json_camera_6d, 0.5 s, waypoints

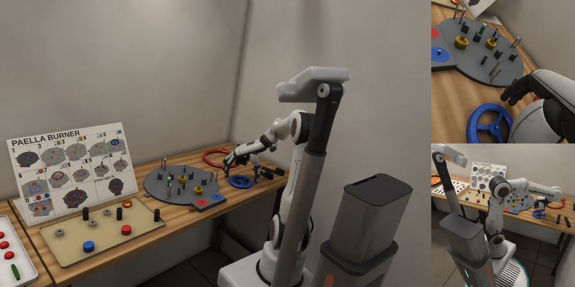R 122 153 1539, -12 92 38, -96 -20 18, 119, tips 22 -3 176, 33 136 178, 9 138 178, -14 57 94, -31 56 84. Base. Camera 760, 12 -91 -39
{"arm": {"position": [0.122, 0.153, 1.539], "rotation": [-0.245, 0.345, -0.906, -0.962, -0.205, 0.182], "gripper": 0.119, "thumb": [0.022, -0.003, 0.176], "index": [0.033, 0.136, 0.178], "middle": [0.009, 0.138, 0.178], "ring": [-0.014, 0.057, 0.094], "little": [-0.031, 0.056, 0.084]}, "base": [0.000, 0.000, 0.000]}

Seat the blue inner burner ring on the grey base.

{"arm": {"position": [0.120, 0.170, 1.546], "rotation": [-0.253, 0.350, -0.902, -0.960, -0.208, 0.189], "gripper": 0.094, "thumb": [0.022, 0.015, 0.177], "index": [0.033, 0.125, 0.179], "middle": [0.008, 0.127, 0.178], "ring": [-0.014, 0.057, 0.092], "little": [-0.030, 0.056, 0.083]}, "base": [0.000, 0.000, 0.000]}
